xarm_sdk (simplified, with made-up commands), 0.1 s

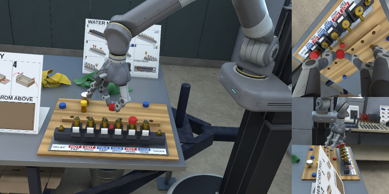R 624 75 147, 3 -3 -100, 63 -78 4, 23, tips 0 -24 175, 30 103 173, 0 22 177, -30 103 173. Camera 699 988 707, -18 -85 -49, -98 15 10
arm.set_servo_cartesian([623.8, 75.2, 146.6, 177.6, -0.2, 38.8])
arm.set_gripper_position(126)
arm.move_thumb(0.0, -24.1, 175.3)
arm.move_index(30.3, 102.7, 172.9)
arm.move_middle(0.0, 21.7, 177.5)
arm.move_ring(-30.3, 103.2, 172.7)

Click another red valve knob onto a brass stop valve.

arm.set_servo_cartesian([672.1, 101.0, 157.5, 177.5, 0.3, 17.8])
arm.set_gripper_position(42)
arm.move_thumb(0.0, -10.8, 170.6)
arm.move_index(30.3, 98.8, 175.1)
arm.move_middle(0.0, 3.5, 170.9)
arm.move_ring(-30.3, 99.1, 175.1)
